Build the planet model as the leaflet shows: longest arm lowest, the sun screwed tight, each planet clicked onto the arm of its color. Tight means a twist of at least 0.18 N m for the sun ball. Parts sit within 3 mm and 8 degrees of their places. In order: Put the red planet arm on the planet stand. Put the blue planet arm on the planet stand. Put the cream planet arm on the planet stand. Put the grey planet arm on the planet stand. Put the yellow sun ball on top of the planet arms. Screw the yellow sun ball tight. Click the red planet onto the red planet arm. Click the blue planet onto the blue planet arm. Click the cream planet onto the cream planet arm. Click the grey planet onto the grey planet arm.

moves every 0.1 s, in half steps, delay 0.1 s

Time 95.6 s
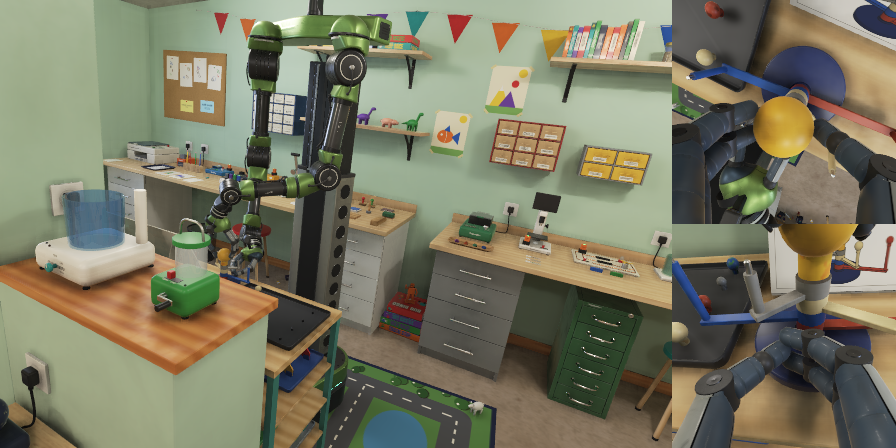C517 R423664595470537412405500532000t500497644i512505646m488505646e421567686 L412643587524597496404524516043t500531645i512471646m488471646e496566612

L501500502500544500500m500507499
L504500503500578500500
L504502503499608498500i500509498
L504502503500630500500
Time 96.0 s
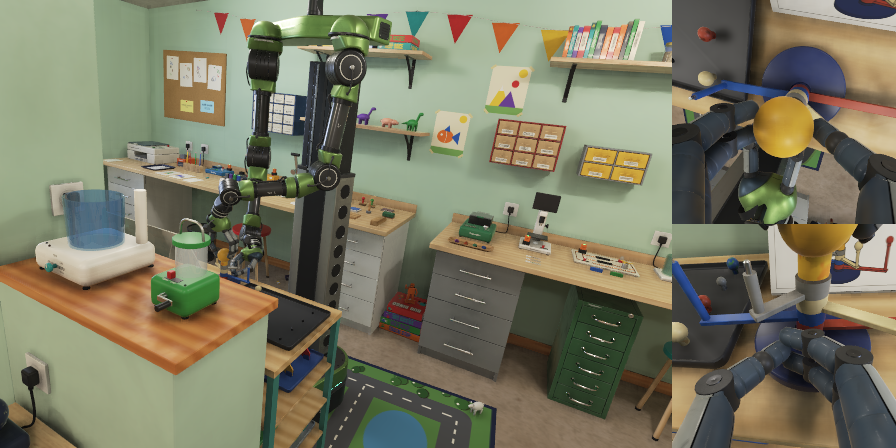C517 R423664595470537412405500532000t500497644i512505646m488505646e421567686 L412643587522597491410524536042t500530645i512471646m488472646e496566612

L505502502500640500500
L505502502502642499500
L507502501502644499500
L506502499502644499500
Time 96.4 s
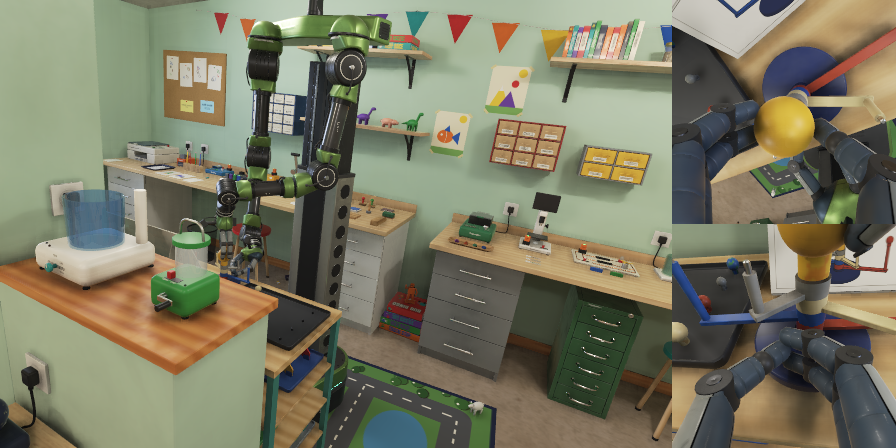C517 R423664595470537412405500532000t500497644i512505646m488505646e421567686 L412643587507597476470525592042t500531645i512471646m488472646e494566612

L506502499500644500500
L507502496499644498500
L507502496499644498500
L506502494499644498500
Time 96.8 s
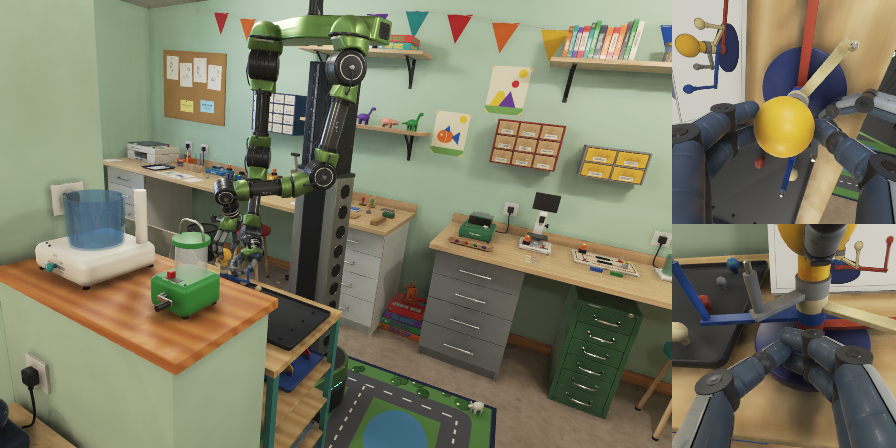C517 R423664595470537412405500532000t500497644i512505646m488505646e421567686 L413643587489597477539525589042t500531645i512471646m488472646e492566611

L504502495499644498500
L503502494499642498500
L503502494497642499500
L501502493497644499500
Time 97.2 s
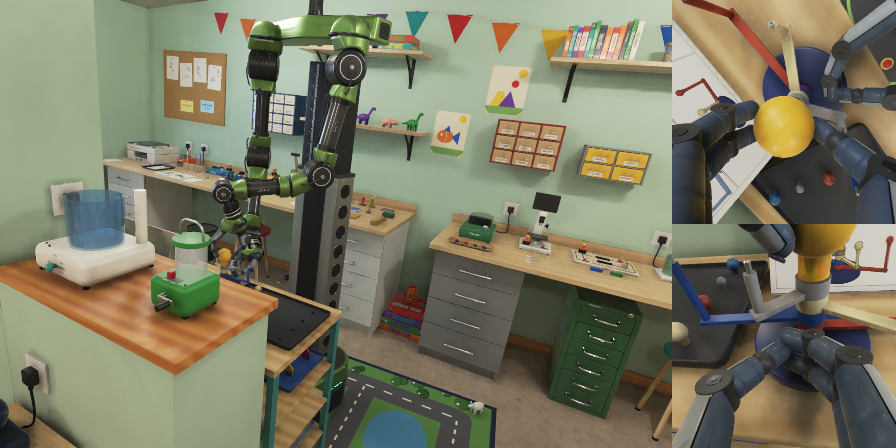C517 R423664595470537412405500532000t500497644i512505646m488505646e421567686 L413643587475597495595525521042t500531645i512471646m488472646e490565611

L501502493497644499500
L499502494497644499500
L497502495498644501500
L497502495498644501500
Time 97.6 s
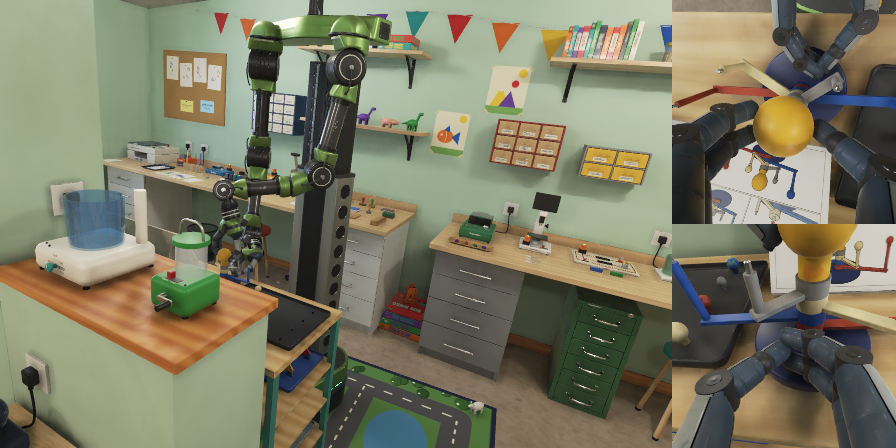C517 R423664595470537412405500532000t500497644i512505646m488505646e421567686 L413643587479597513584525452042t500530645i512471646m488472646e491566611

L496502497498644501500
L496502497498644501500
L496502500498642501500
L496502500498640501500
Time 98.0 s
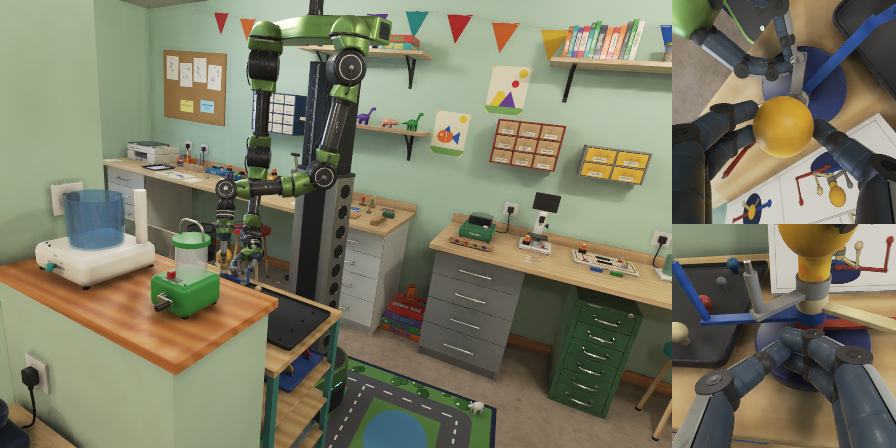C517 R423664595470537412405500532000t500497644i512505646m488505646e421567686 L412643587497597525511525404042t500530645i512471646m488472646e493566612

L497502502498636501500
L498502501499614503500
L498502501499586503500
L500502500499552503500
